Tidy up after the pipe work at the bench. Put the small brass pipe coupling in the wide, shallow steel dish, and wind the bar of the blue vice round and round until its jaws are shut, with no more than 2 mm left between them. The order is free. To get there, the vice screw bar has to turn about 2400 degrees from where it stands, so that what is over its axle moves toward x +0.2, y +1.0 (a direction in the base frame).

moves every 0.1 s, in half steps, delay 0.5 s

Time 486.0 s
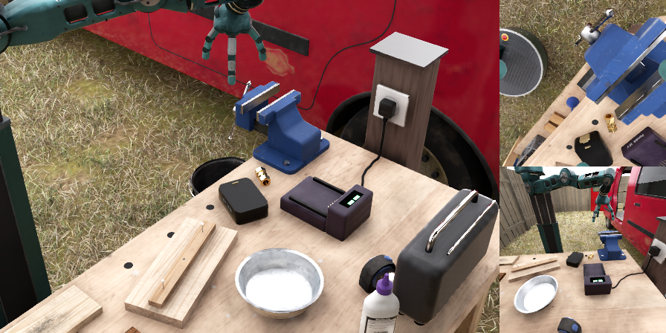C537 R493706627500600500585500447148t500416653i573542653m427542653e447643594

hold
R508506498501508498500t500506500i495497500m505497500
R522516494499520497500t500512500i490494500m510494500
R532524489499530497500t500511500i490494500m510494500
R538526483500536496500t500509500i491495500m509495500
R535522479500538496500t500506500i491495500m509495500
R530520476500538496500t500505500i491495500m509495500
R522518474502538497500t500505500i491495500m509495500
R520514470501538498500t500507500i491495500m509495500e498646476
R519516467501538498500t500508500i491495500m509495500
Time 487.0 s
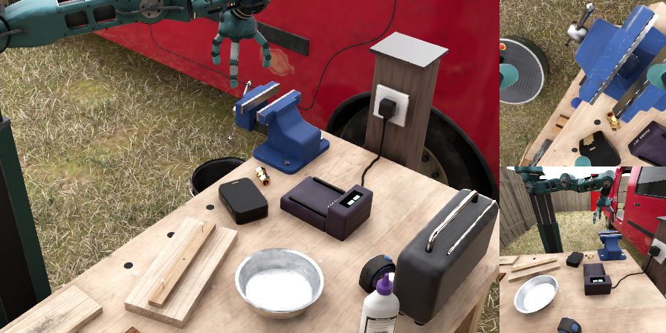C537 R498709626502600500576498435128t500427653i563536653m437536653e448649593

R514516460500544500500t500508500i490494500m510494500
R514504453498548499500t500508500i490494500m510494500
R508514454499544502500t500508500i490494500m510494500
R510508459500538500500t500508500i490494500m510494500
R510508459502538501500t500508500i491495500m509495500
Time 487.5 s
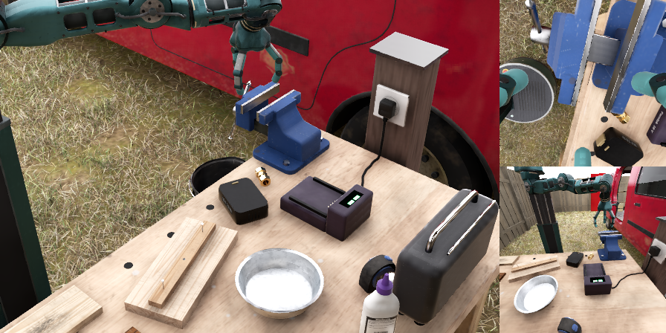C537 R505716620503600499550498413099t500438653i548528653m452528653e449659587

R512508460502538501500t500511500i495497500m505497500
R514508460499540502500t500512500i496498500m504498500
R513508459499540502500t500501499i497498499m503498499
R509506457499538502500t500508498i487493496m513493496
R507506456499538502500t500503500i500500499m500500499
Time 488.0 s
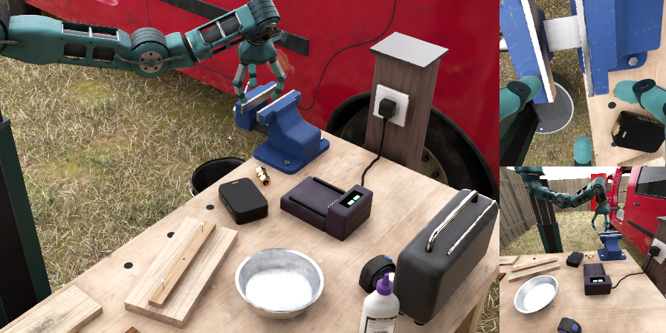C537 R509717610503600498517498401072t500449653i535520653m465520653e448675581

R507506456500540500500i502501501m498501501
R506508457502540501500t500502501
R506510457502538501500m497502501
R505510456500538500500i501501500
R502510457500538500500
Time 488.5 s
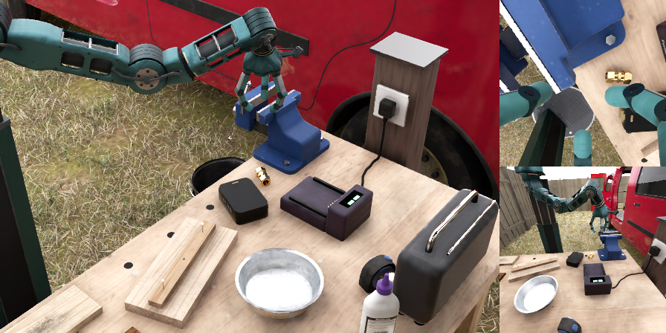C537 R511719599500600498482498402048t500461652i525515651m475515651e447682575

R499510458500538500500
R498510460501538498500
R497512461501536498500
R496512467501532498500
R497508477501524498500
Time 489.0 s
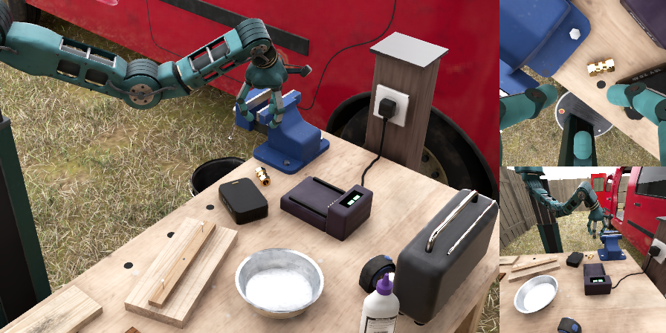C537 R513721587499600499446498416054t500465653i530517653m469518653e444690568

R497504489
hold
hold
hold
R500504500
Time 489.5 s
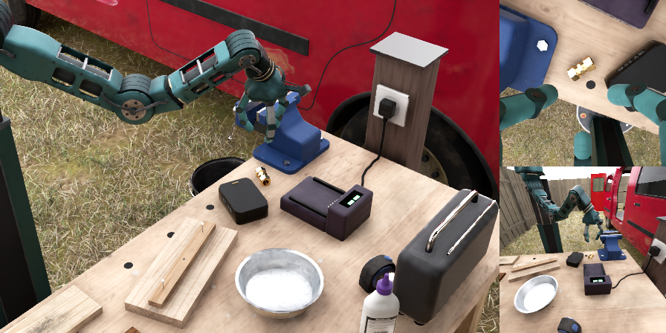C537 R512724578500600500425500434054t500465653i530518652m469518653e441696565

R500516500e502516501
R500534500e502534501
R500550500e499548502
R500554500e497548501
R500550500e497546501
R500544500e499544502
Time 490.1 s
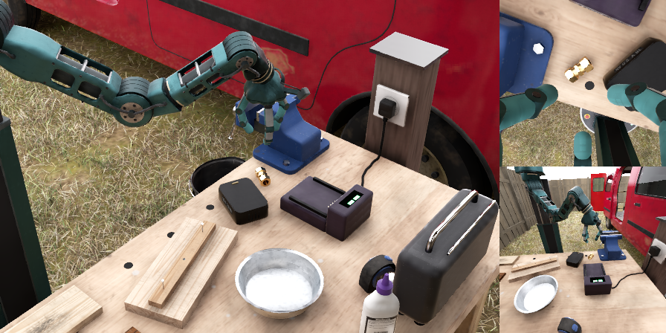C537 R512724578500600500423500436054t500465653i530518652m469518653e440697565

R500538500e502540501
R500528500e504536500
hold
hold
hold
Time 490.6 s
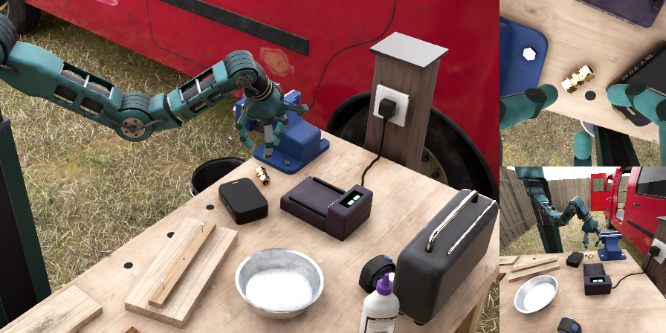C537 R512737578500600500423500436054t500465653i530518652m469518653e440710565

hold
hold
R499528497
R499554497
R497570498
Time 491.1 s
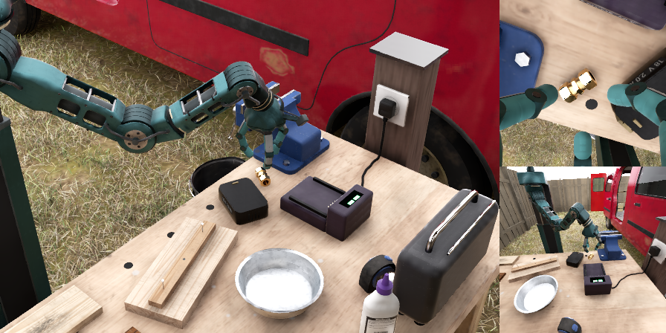C537 R512742578500600500423500436054t500465653i530518652m469518653e440715565

R498564499498498499500
R498556499
R500542500
R500524500
hold
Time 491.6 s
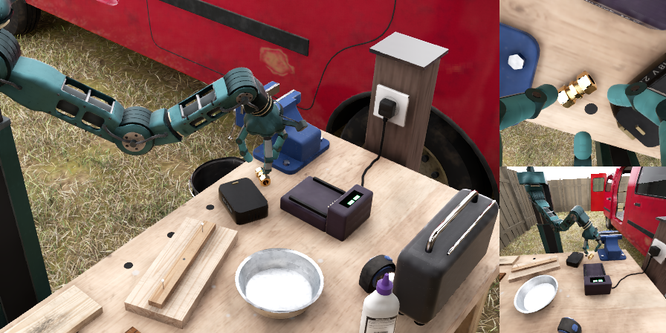C537 R512749577500600500423500436054t500465653i530518652m469518653e438718565

hold
Rt500503500i498499500m502499500
Rt500509500i493496500m507496500
Rt500513500i490494500m510494500
Rt500513500i490494500m510494500
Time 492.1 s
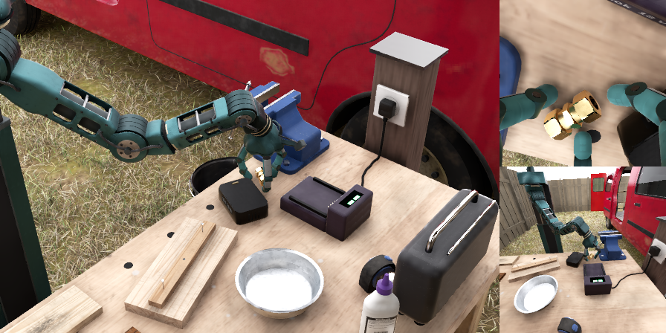C537 R512760577500600500424500435054t500465653i530518652m469518653e435721565

Rt500513500i489494500m511494500
Rt500506500i490494500m510494500
Ri495497500m505497500
Rt500505497i495497497m505497497
Rt500512494i488493493m511493493
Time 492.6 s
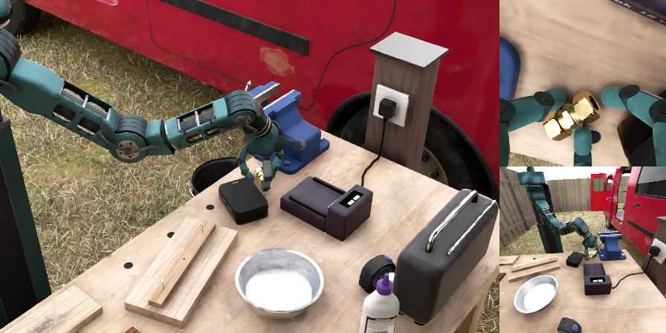C537 R512760577500600500424500435033t500477653i522513653m477513653e435722565

Rt500518491i481489488m518489488
R500496500t500518491i481489488m519489488
R500468500m518489489
R501436498
R501406494501504498500m517489490
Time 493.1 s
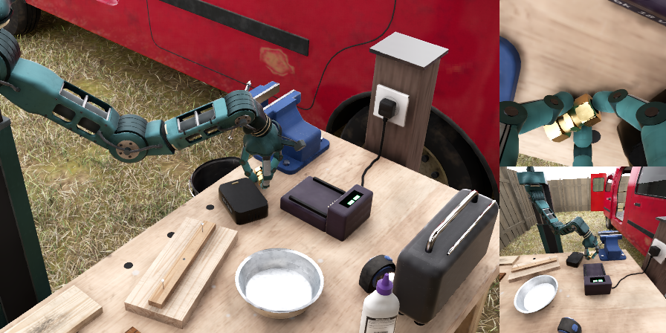C537 R512760577500600500424500435021t500482653i517510653m483510652e435722565

R501396482499508497500
R501408450499510495500
R504432419499512495500
R504466394499514495500
R505488385499514495500i483489490m517489490
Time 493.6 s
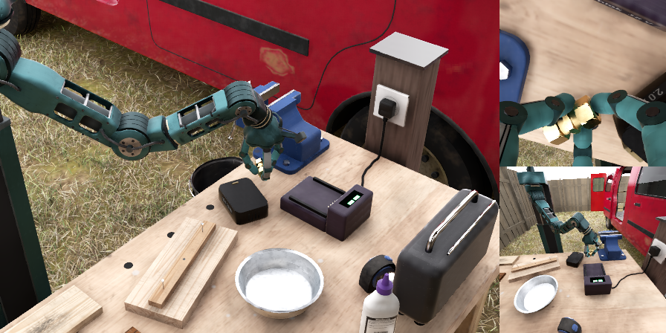C537 R512749577501600500423500436019t500483652i516509652m484509651e438718564

R505498380499514495500i483489490m517489490
R505500380497514494500i483489490m517489490
R505500380498514492500i483489490m517489490
R504500382498514492500i483489490m517488490
R505498380497516494500i483488490m516488490
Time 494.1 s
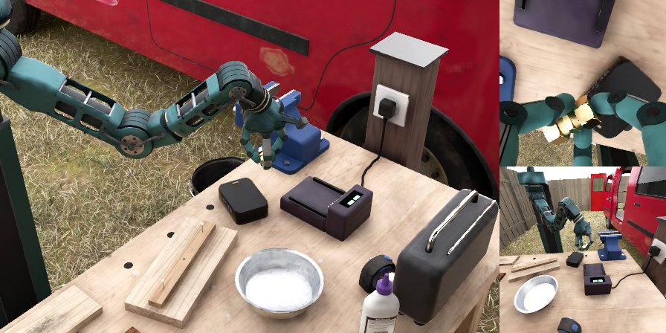C537 R513734559505600498417503444019t500483652i515509652m484509651e441713557

R505500380497516494500i483488490m516488490
R505500380498514492500i483488490m516488490
R506502383498514492500i484488489m516488490
R505510385497514494500i484488489m516488490
R504522394497514494500i484488489m516488490
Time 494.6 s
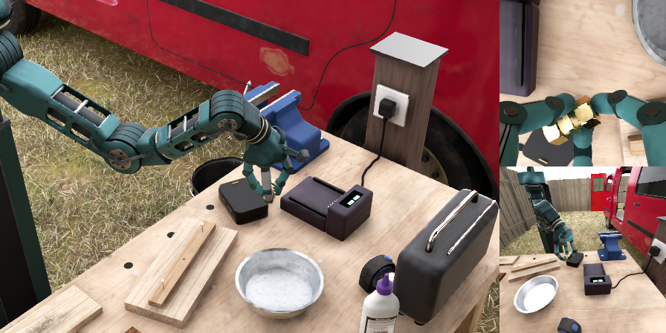C537 R514734528511599496411508454019t500483652i515509652m484509652e438712542

R502538413497512494500i484488490m516488490
R502544437497510494500i484488490m516488490
R502532469i484488490m516488490
R502512489i484488490m516487490
Ri484488490m516487490
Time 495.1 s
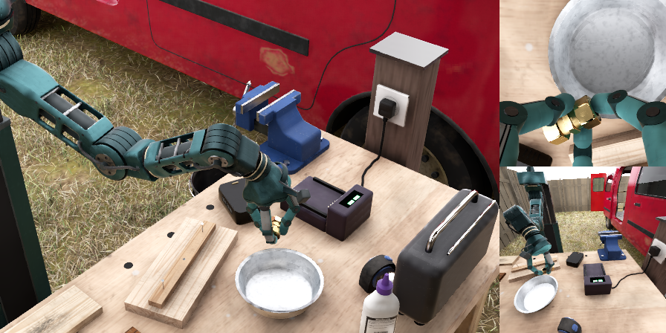C537 R516736498516598492407512466019t500483652i515509651m484509651e436705527

Ri484488490m516487490
Ri484488490m516487490
Ri484487490m516487490
R503512499i484487490m516487490
R505532499i485487490m515487490
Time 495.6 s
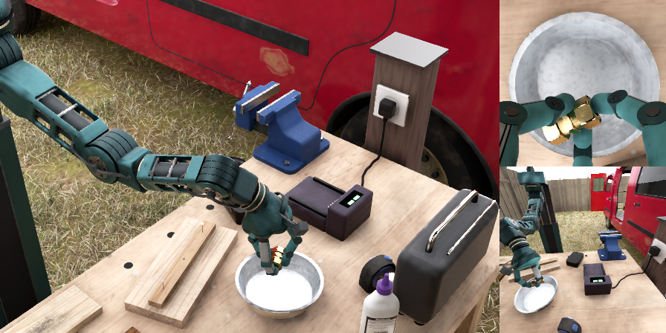C537 R517743487518598490405515471019t500483652i515509651m484509651e434703521

R509550496i485487490m515487490
R510558494i485487490m515487490
R510552494i485487490m515487490
R509542496501500498500i485487490m515486490
R506526497i485487490m515486490
Ri485487490m515486490
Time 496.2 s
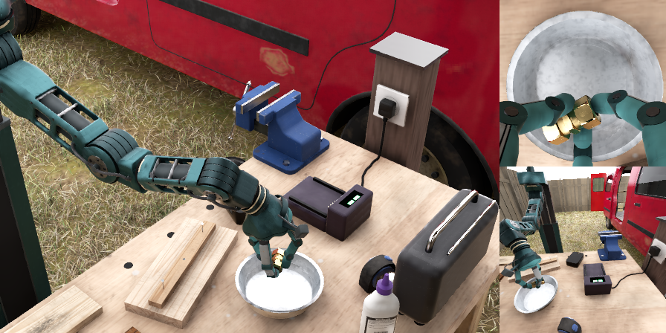C537 R517747486518598490405515471019t500483652i515509651m484509651e435702521

R500502500i485487490m515486490
R500500500i485487490m515486490
Ri485487490m515486490
Ri485487490m515486490
Rt500509496i492493496m508493496
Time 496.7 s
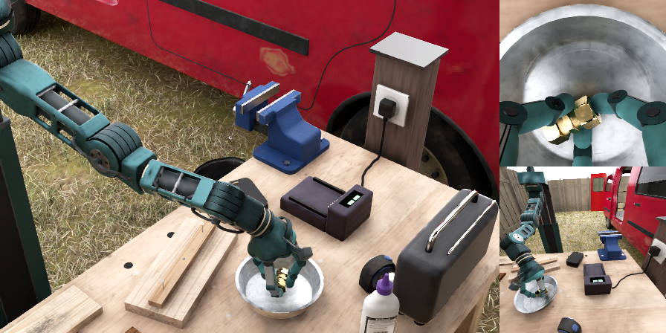C537 R519758485519598491405515471019t500483652i515509651m484509651e436697520

R500498500t500500499i499500500m501500500
R498496499t500499500i501500500m499500500
Rt500499500i501501500m499501500
R497488501t500499500i502501500m499501500
R495472504t500498499i502501499m498501499
R491452507t500490500i507504500m492504500
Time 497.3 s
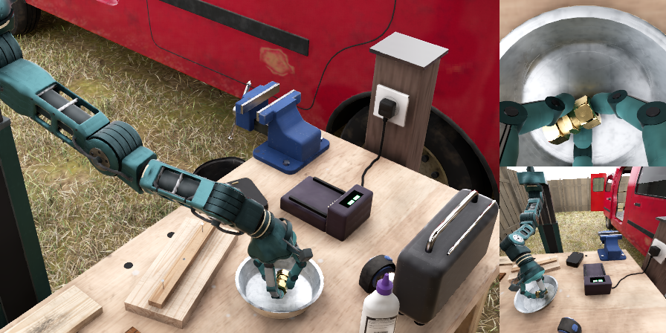C537 R519758485519598491405515471019t500482652i516509652m484509652e436697520

R487436506t500484500i512507501m487508500
R484428507t500487500m490506500
R484424507i507504500
R489442507m498501500
R494468503
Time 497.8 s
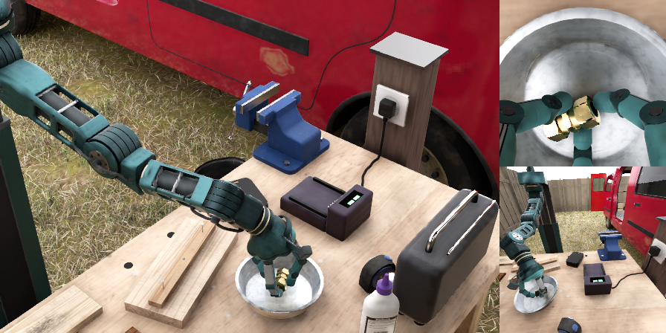C537 R519754485519598491405516471026t500479652i518511652m481511652e435701521

Ri501501500
hold
hold
R501484531489496503500t500494500i506503500m494503500
R499468562478490506500t500489500i511506500m490506500
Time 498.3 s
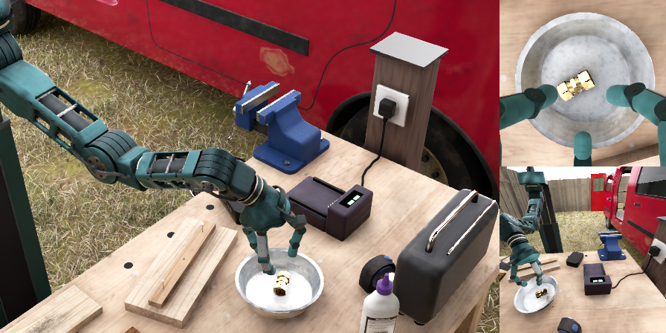C537 R515737487519598490405516471053t500464652i530517652m470517652e434703521

R497462589469486505500t500484500i514508500m486508500
R495464596466488506500t500483500i516509500m484509500
R489468602465488505500t500482500i516509500m483510500
R482470606464488502500t500482500i517510500m483510500
R474476608465488500500t500481500i517510500m484509500
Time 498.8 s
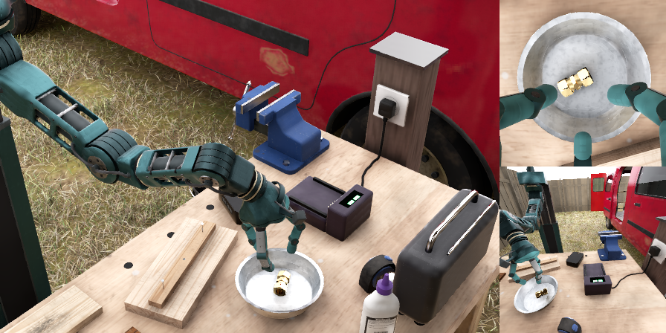C537 R515735491518597486406513469059t500461652i533519652m467519652e435706526

R469478609465488500500t500481500i516509500m484509500
R464484609466486499500t500485500i514508500m486508500
R462488608466486499500
R456492606469488498500t500496500
R453492604470488499500
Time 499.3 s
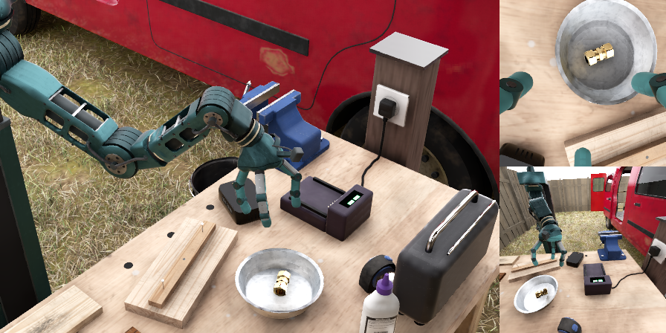C537 R513727512518591462409500458108t500437652i554531653m446531653e437715542

R447496603470486499500
R445500602469486498500
R441504600469484498500
R442504598467484497500
R442506596466484499500
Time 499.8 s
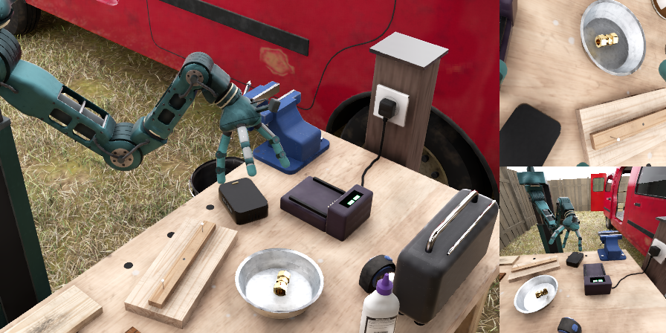C537 R504722540526575440415488449148t500416653i573542653m427542653e431727564

R444508595467484497500
R448510593467484497500
R454512591466484494500
R459514590467484492500
R462518589467482492500
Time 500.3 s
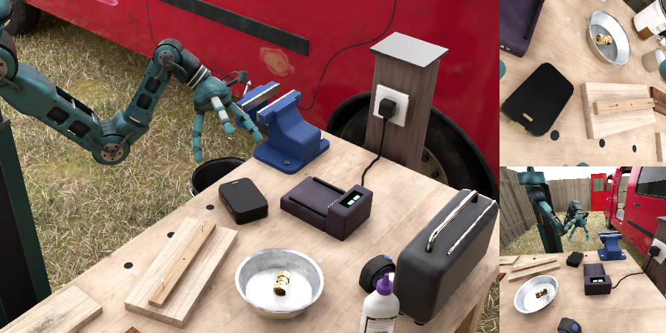C537 R488722568538553424423473443148t500415653i573542653m427542653e413738586

R464524593468482491500
R468528595471480490500
R471536597474478489500
R474542596477478489500
R477544586481480489500
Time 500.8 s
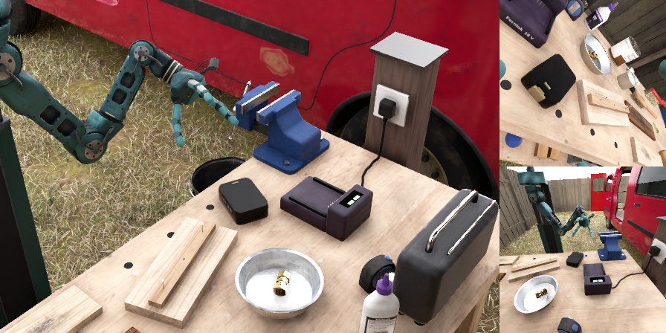C537 R476724591551528419429460442148t500415653i573542653m427542653e397744593

R482540571484482491500
R488526540491488495500
hold
hold
hold
